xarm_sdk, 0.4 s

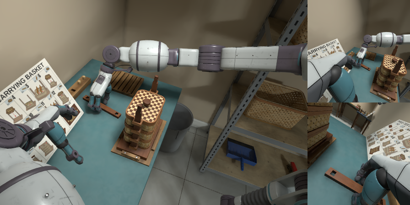R 838 -214 22, 0 0 -100, 23 97 0, 36, tips 21 29 153, 34 85 155, 9 85 155. L 742 134 256, -47 -35 -81, -61 80 0, 119, tips 21 26 145, 30 -142 146, 5 -143 148. Base. Camera 487 456 795, 10 -71 -69, -95 -28 15
right.set_servo_cartesian([837.6, -213.7, 22.1, -179.9, -0.2, 166.7])
right.set_gripper_position(254)
right.move_thumb(21.3, 28.9, 152.9)
right.move_index(33.6, 85.0, 154.8)
right.move_middle(9.3, 84.7, 154.5)
left.set_servo_cartesian([742.2, 133.6, 255.5, 179.9, -35.9, -142.6])
left.set_gripper_position(850)
left.move_thumb(21.4, 25.9, 144.9)
left.move_index(29.9, -141.7, 146.3)
left.move_middle(5.5, -142.6, 147.5)
base.move(0.0, 0.0, 0.0)

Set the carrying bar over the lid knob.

right.set_gripper_position(160)
right.move_thumb(21.6, 34.1, 153.0)
right.move_index(33.6, 75.4, 154.8)
right.move_middle(9.3, 76.9, 154.6)
left.set_servo_cartesian([742.2, 133.7, 255.5, 179.9, -35.9, -142.6])
left.move_thumb(22.0, 25.6, 145.0)
left.move_index(29.9, -141.9, 146.0)
left.move_middle(6.0, -141.8, 147.7)
base.move(-0.1, 0.0, 0.0)
